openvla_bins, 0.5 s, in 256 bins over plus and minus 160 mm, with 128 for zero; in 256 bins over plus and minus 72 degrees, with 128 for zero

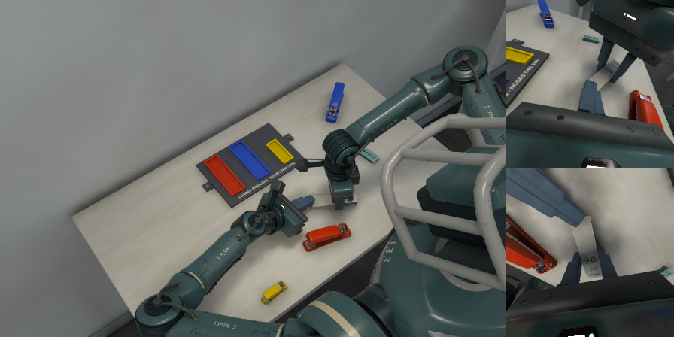R 208 74 1300, 10 57 81, -7 -81 58, 31. L 136 79 1289, 70 -24 67, 65 61 -46, 0. Base. Camera 1124, -1 -58 -81

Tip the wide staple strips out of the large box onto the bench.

128 127 127 128 119 135 70 99 107 81 128 128 128 0 128 128 128
